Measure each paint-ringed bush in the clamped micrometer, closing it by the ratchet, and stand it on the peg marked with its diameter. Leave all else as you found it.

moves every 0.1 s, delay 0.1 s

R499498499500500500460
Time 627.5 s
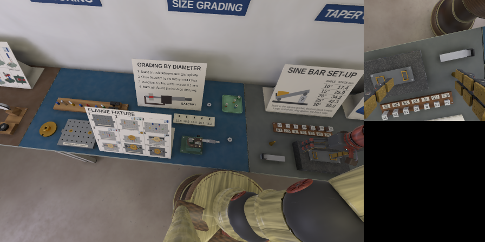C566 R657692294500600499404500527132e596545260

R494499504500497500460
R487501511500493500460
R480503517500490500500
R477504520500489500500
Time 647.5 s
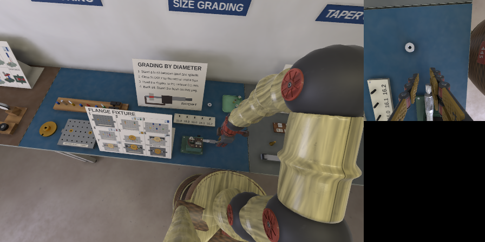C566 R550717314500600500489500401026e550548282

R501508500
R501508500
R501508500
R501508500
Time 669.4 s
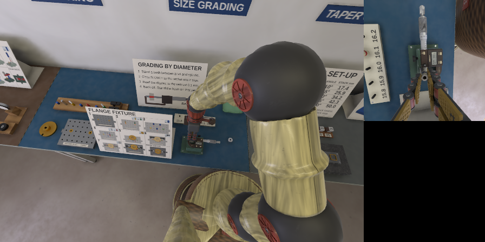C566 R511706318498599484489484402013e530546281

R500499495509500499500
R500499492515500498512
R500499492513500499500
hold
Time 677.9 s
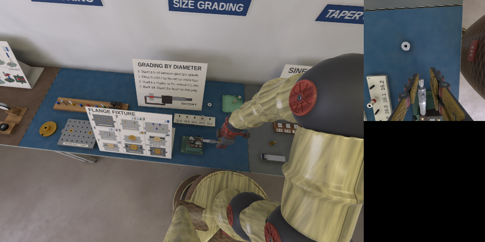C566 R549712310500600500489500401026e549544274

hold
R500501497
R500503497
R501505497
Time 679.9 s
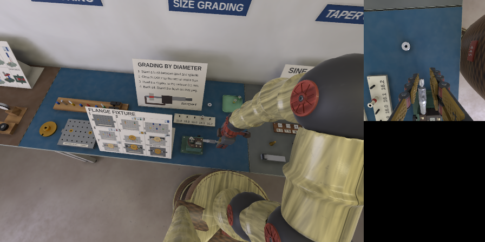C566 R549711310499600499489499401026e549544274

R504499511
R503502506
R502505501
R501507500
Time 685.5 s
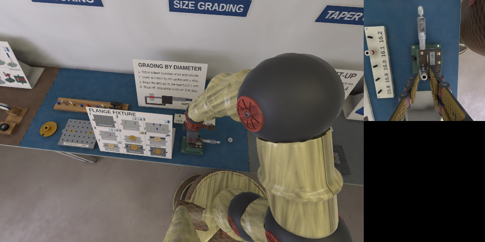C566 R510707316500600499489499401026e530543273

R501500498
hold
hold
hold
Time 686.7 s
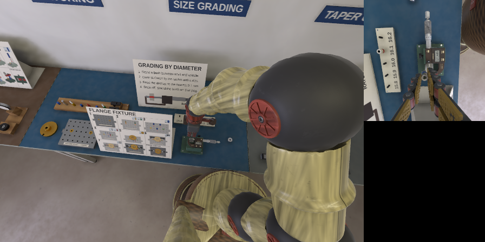C566 R511699323500600499489499401014e532541271

R491508555
R479512548
R470517540
R465521535
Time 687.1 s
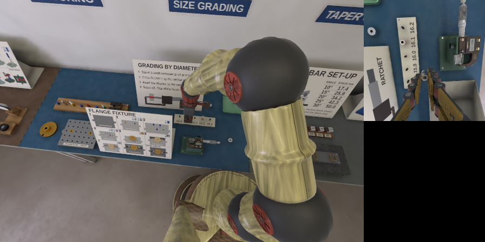C566 R505704344501600498489498401014e528548285

R466522534
R476519528
R487514519
R495506509501500502500
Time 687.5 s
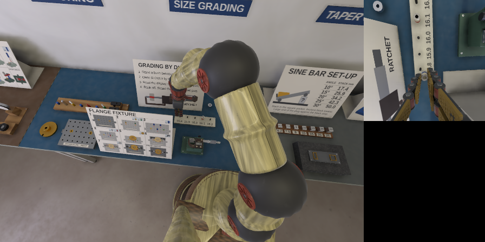C566 R493713357501600498489498401014e520559297

R499500502
hold
hold
hold
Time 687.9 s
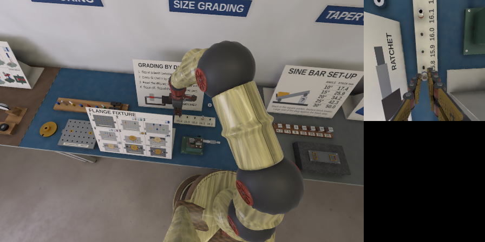C566 R492714359499600499489499401014e519561300

hold
R502499499
R503500499
R505502498
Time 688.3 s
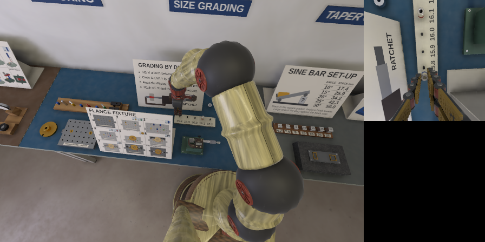C566 R493714359500600499489499401014e519562300

R505502499
R504503499
R502503499
R501504499
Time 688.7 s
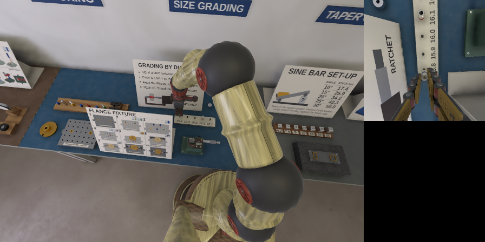C566 R494716359499600499489498401014e519562301

R501504499
R501504499
R501504499
R501504499
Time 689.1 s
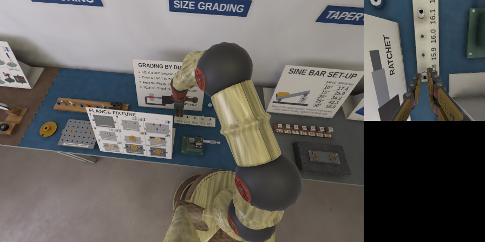C566 R494719359500600499489499401014e519564302

R501504499
R500504499
R500504499
R500504499
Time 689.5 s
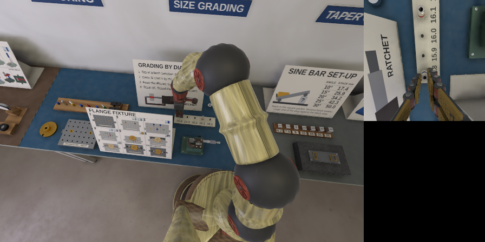C566 R494721359500600499489499401014e519566303

R501503499
R501498499
hold
hold
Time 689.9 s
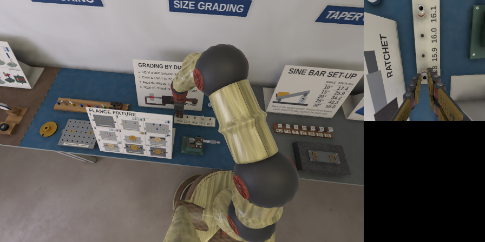C566 R494722359499600499489499401014e518566304

hold
hold
hold
R500498498500500500512
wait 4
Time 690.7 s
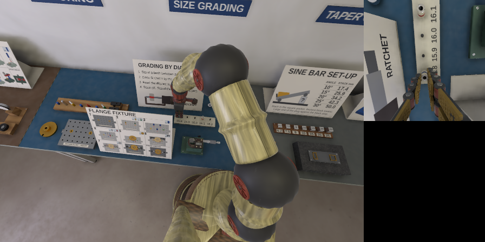C566 R494722358500600499489499401014e518566303

R501498499
hold
hold
hold
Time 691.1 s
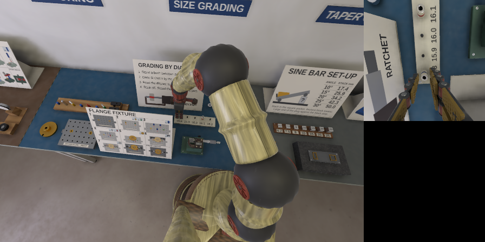C566 R494722359500600499489499401026e518566304

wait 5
R500488498
R503479499
R515473502
R530476503
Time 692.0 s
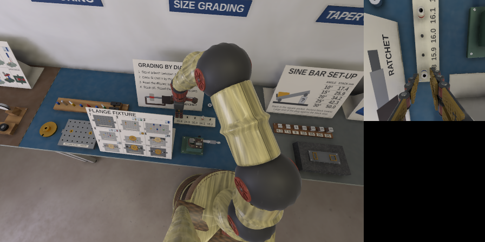C566 R494718358499600499489499401026e520563301

R544485507
R553495508
R557501508500500499500
R556500509
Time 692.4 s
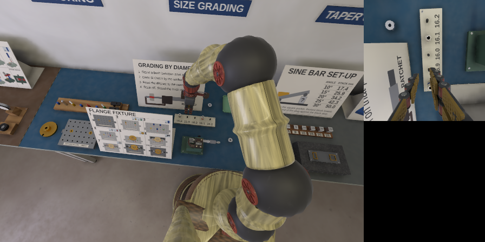C566 R510712362499600499489499401026e529559301

R556499510
R556499511
R556500513
R555500514
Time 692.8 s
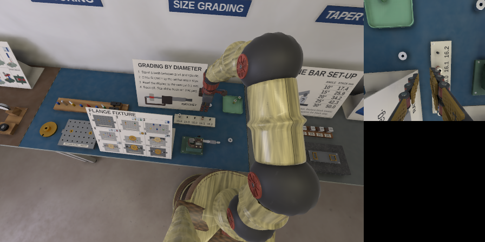C566 R533712366499600499489499401026e541560303

R554500517
R554500519
R554500519
R553500520
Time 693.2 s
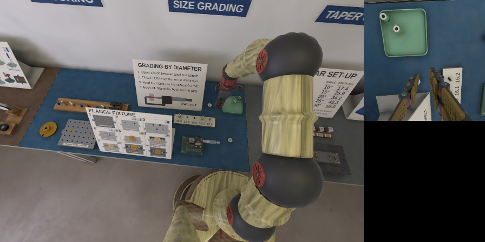C566 R555713373499600498489498401026e552563307

R552500520
R549500519
R539499515
R527499510
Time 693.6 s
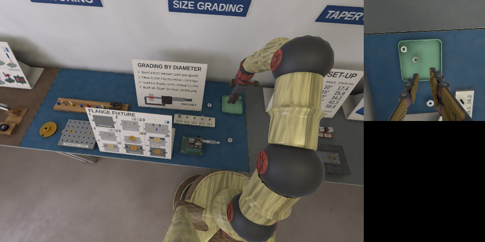C566 R576714382499600498489498401026e563568311

R513498504
R505498501
hold
hold
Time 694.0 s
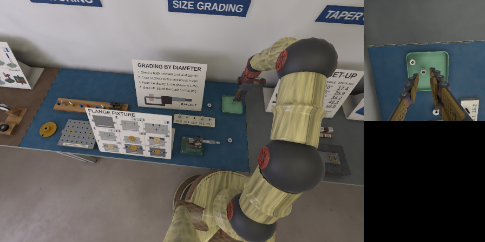C566 R583714385499600498489498401026e566570313

hold
R500506499
R500513499
R499519499
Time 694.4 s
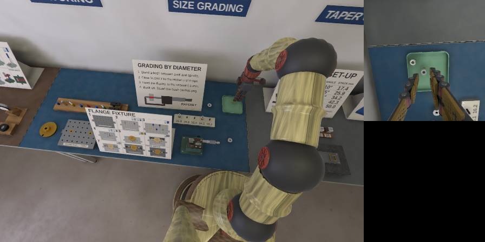C566 R583715385500600499489499401026e567571313

R500518500501500500474
R500515498
R501508498
hold
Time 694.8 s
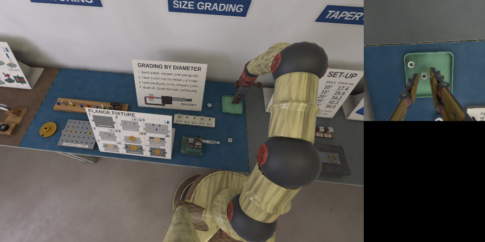C566 R582723385500600499489499401026e567575316

hold
hold
hold
R500489499
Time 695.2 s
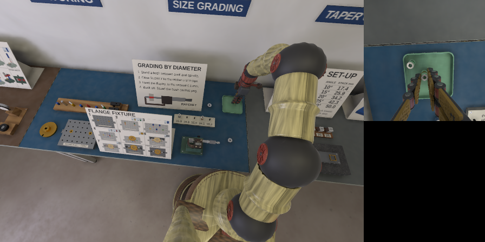C566 R582724385500600499489499401015e567576316

R500477499
R498461497
R492455490
R480463479498500501500
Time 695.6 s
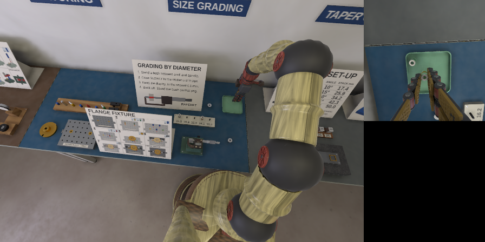C566 R582716384500600500489500401014e566571312

R467478467497500501500
R460488460496500501500
R458490459
R458491459497500501500
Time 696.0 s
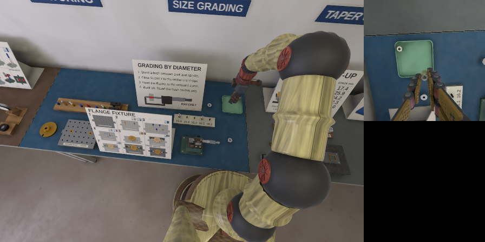C566 R570705373500600497489497401014e559559303

R458491458497500501500
R458491458496500501500
R458491458496500501500
R458492458
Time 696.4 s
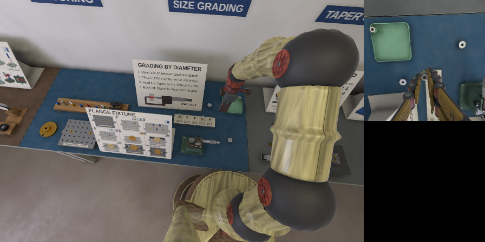C566 R553702357500600494489494401014e551551294

R458491458497500501500
R458491458496500502500
R458493458496500502500
R458495458497500501500
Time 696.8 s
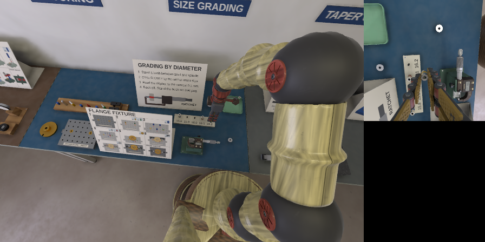C566 R536699340500600490489490401014e543545284

R458496458497500501500
R458497458497500502500
R460499461497500502500
R471505471
